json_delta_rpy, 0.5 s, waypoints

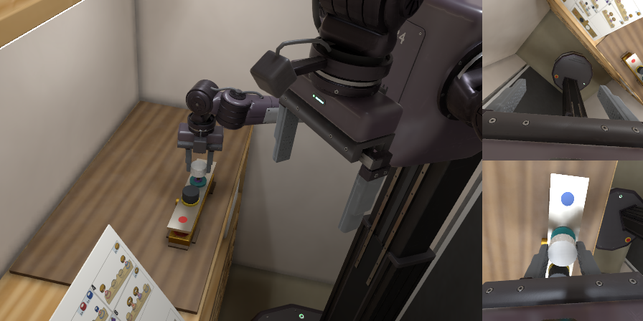R 333 -296 130, 0 0 -100, -96 30 0, 41. L 354 230 531, 0 0 -100, 19 -98 0, 110. Base. Camera 564 512 809, -31 -73 -61, -94 31 11

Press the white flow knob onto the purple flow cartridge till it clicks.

{"right": {"position": {"x": -0.1, "y": -0.4, "z": -10.8}, "grip": 0.27}, "left": {"position": {"x": -0.5, "y": -0.4, "z": 0.2}}}
